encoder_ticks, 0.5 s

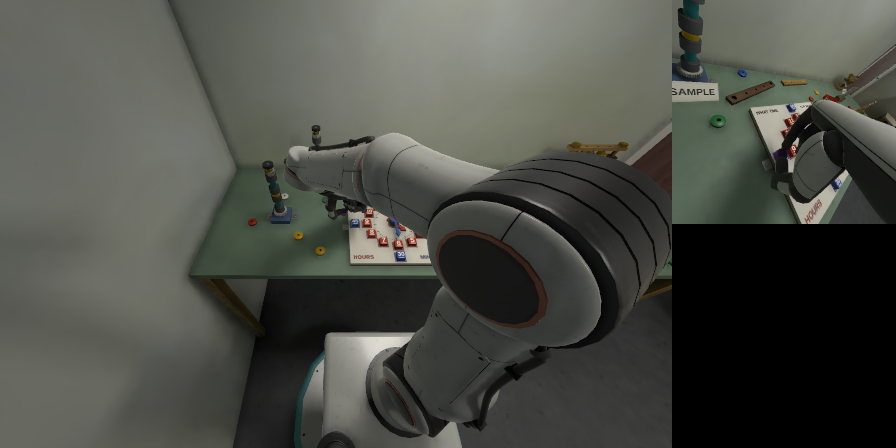R joints -31 2 118 -65 74 85, 528 127 859, 2 -2 -100, 62 -79 3, 6, tips 25 46 155, 26 84 157, 9 63 98, -14 58 87, -30 56 79. Torso joints 347. Base. Head 0 50. Camera 18 157 1410, 64 0 -77, 0 -100 0
1691,2071,3393,1313,2886,3013,6,25,46,155,26,84,157,9,63,98,-14,58,87,-30,56,79,347,0,0,2048,2047,2617

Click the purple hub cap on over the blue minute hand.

1835,2052,3387,1308,2963,3007,0,26,58,150,27,73,152,9,63,94,-14,60,83,-30,57,77,348,0,0,2048,2049,2618
